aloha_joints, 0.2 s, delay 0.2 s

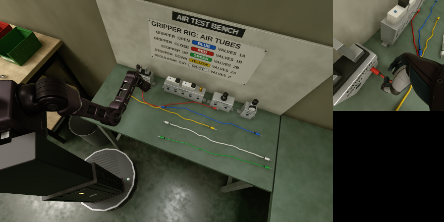R joints -1 21 38 85 5 -78 98, 343 -516 58, 53 12 -84, -49 -76 -42, 9, tips 14 24 90, 15 55 92, 6 37 62, -9 34 55, -18 33 50. Torso joints 865. Base. Camera -373 -423 1046, 44 -15 -89, -32 -95 1
[-0.022, 0.363, 0.659, 1.480, 0.080, -1.359, 1.706, 0.11, 0.014, 0.024, 0.090, 0.015, 0.055, 0.092, 0.006, 0.037, 0.062, -0.009, 0.034, 0.055, -0.018, 0.033, 0.050, 0.865, 0.000, 0.000, 0.000]

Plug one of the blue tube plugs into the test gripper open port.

[-0.173, 0.380, 0.694, 1.568, 0.331, -1.192, 1.444, 0.12, 0.014, 0.024, 0.090, 0.014, 0.054, 0.092, 0.006, 0.037, 0.062, -0.009, 0.034, 0.055, -0.018, 0.033, 0.050, 0.865, 0.000, 0.000, 0.000]
